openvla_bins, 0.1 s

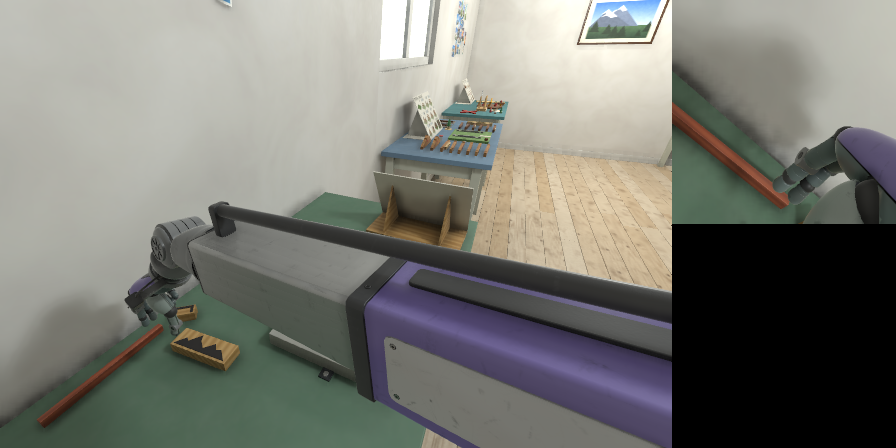R -332 188 601, 2 88 48, -90 -19 38, 54, tips 15 12 122, 24 81 123, 6 82 123, -9 32 78, -18 32 70. Base. Camera 536, -1 -88 -48

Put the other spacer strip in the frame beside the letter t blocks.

109 133 121 128 127 128 150 128 128 128 128 128 128 128 128 128 128 128 128 128 128 128 128 128 128
